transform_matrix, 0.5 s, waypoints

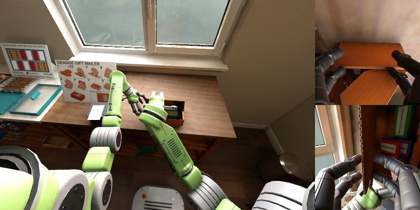R 521 44 230, 80 1 -59, -59 -1 -80, 18, tips 18 -16 147, 18 18 147, -18 18 147, -18 -19 147. L 582 147 82, 1 -43 -90, 100 1 0, 84, tips 18 50 146, 18 -50 147, -18 -52 146, -18 49 147. Base. Head 5 51. Camera 103 8 710, 63 6 -78, 9 -100 0
right matrix: 0.015 -0.595 0.804 0.521 -1.000 -0.010 0.011 0.044 0.002 -0.804 -0.595 0.230; gripper: 0.018; thumb: 0.018 -0.016 0.147; index: 0.018 0.018 0.147; middle: -0.018 0.018 0.147; ring: -0.018 -0.019 0.147
left matrix: -0.012 1.000 0.010 0.582 0.903 0.015 -0.430 0.147 -0.430 0.004 -0.903 0.082; gripper: 0.084; thumb: 0.018 0.050 0.146; index: 0.018 -0.050 0.147; middle: -0.018 -0.052 0.146; ring: -0.018 0.049 0.147
base: 0.000 0.000 0.000
head: 0.090 0.890

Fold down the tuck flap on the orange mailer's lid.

right matrix: 0.015 -0.596 0.803 0.523 -1.000 -0.010 0.011 0.044 0.001 -0.803 -0.596 0.229; gripper: 0.006; thumb: 0.018 -0.013 0.146; index: 0.018 0.009 0.147; middle: -0.018 0.009 0.147; ring: -0.018 -0.009 0.147
left matrix: -0.013 1.000 0.008 0.579 0.911 0.015 -0.412 0.145 -0.412 0.001 -0.911 0.065; middle: -0.018 -0.047 0.149; ring: -0.018 0.053 0.147
head: 0.088 0.889
